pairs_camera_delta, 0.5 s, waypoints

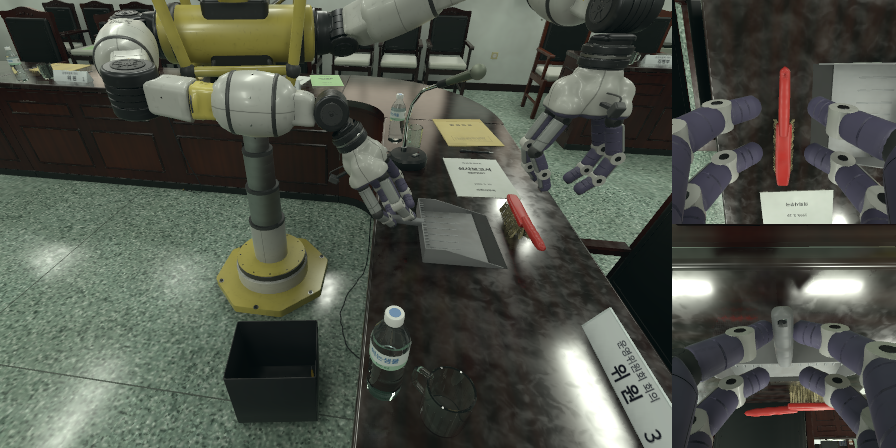R 178 -34 972, 56 70 43, 13 -59 80, 17, tips 30 -22 235, 29 21 233, -29 30 234, -29 -30 234. L 517 -107 806, -1 85 53, -99 -8 12, 50, tips 30 38 235, 29 -38 234, -29 -38 234, -29 38 235. Camera 1359, 1 -81 -59

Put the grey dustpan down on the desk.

R: position x=+0 y=+0 z=+0 rotation rx=+0.0 ry=+0.1 rz=-0.1 grip=+39 thumb thumb_x=+0 thumb_y=-19 thumb_z=+0 index index_x=+0 index_y=+20 index_z=+1 middle middle_x=+0 middle_y=+11 middle_z=+1 ring ring_x=+0 ring_y=-11 ring_z=+1 | L: position x=+0 y=+0 z=+0 grip=+1 thumb thumb_x=+0 thumb_y=+0 thumb_z=+0 index index_x=+0 index_y=+0 index_z=+0 middle middle_x=+0 middle_y=+0 middle_z=+0 ring ring_x=+0 ring_y=+0 ring_z=+0
